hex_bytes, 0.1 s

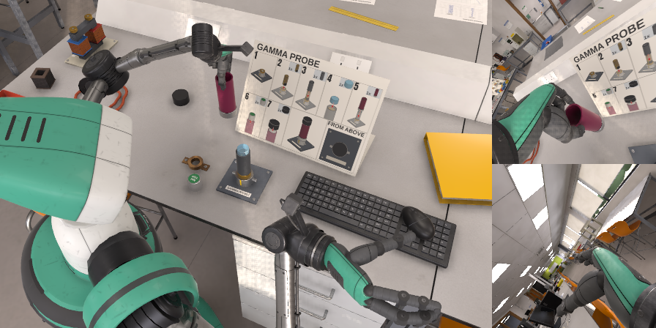R 232 581 263, 98 -17 2, 0 -10 -99, 96, tips 15 -12 123, 21 106 124, 4 106 125, -13 107 122, -28 104 102. L -84 764 930, 1 100 0, -20 0 -98, 28, tips 14 -17 124, 14 -75 125, 7 -45 62, -10 -43 56, -22 -41 51. Base. Camera 1019, -3 78 63, 100 4 0

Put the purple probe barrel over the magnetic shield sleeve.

80080080080080080000080080080080080080080080080080080080080080080086B8E57AA7FE7F07D8DCF800800800800800800800800800800800800800800800800800800
